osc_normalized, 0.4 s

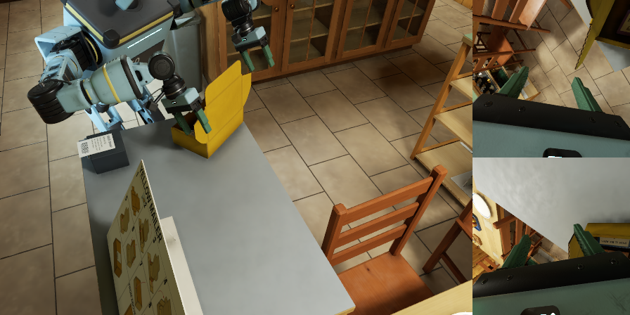R 609 -234 199, 48 3 -87, -87 -6 -48, 78. L 587 138 215, 49 3 -87, -87 -6 -49, 78. Base. Camera 1200 -835 946, -41 56 -72, 81 59 -1

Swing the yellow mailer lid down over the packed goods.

[0.076, 0.022, 0.018, -0.002, -0.010, 0.002, -0.41, 0.078, -0.007, -0.050, 0.005, -0.015, 0.000, -0.43, 0.000, 0.000, 0.000]
